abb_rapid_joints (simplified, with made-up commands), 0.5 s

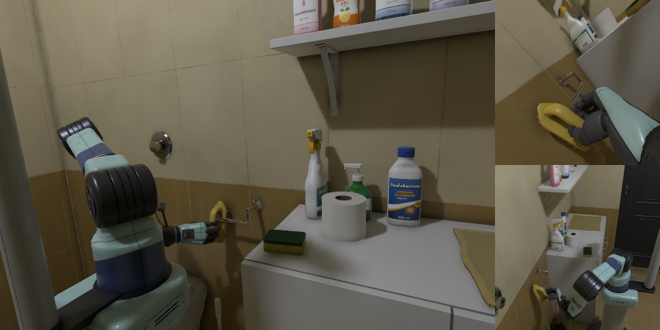R joints -67 74 -23 114 96 -62 84, 467 111 719, 98 -1 -19, 0 -100 9, 21, tips 15 27 124, 22 64 126, 4 63 126, -12 61 122, -28 60 109. Camera -369 -526 1148, 85 48 -20, 48 -88 -6
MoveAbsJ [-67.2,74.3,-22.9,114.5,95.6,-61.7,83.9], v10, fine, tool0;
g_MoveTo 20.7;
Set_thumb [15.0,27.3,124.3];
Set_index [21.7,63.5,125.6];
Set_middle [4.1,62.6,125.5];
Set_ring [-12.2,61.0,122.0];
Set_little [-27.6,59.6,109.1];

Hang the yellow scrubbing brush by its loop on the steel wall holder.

MoveAbsJ [-65.1,78.7,-26.0,119.0,88.7,-58.2,94.6], v150, fine, tool0;
g_MoveTo 5.6;
Set_thumb [15.7,49.1,117.4];
Set_index [21.1,52.7,122.4];
Set_middle [4.6,56.6,123.3];
Set_ring [-12.3,56.2,120.2];
Set_little [-27.7,59.5,109.1];
